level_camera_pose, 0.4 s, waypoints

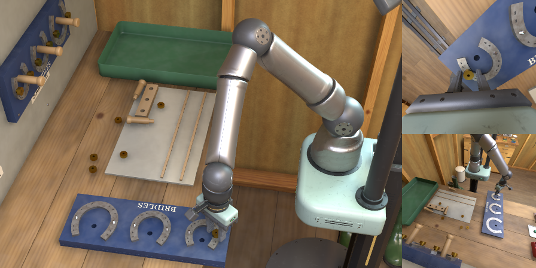R 37 1321 1001, 0 100 0, -71 0 70, 33. Base. Camera 1373, 0 69 72, 100 0 0
R509830500500600500429500570033 B500500500

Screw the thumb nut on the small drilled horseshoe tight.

R509830500500600500426500567000
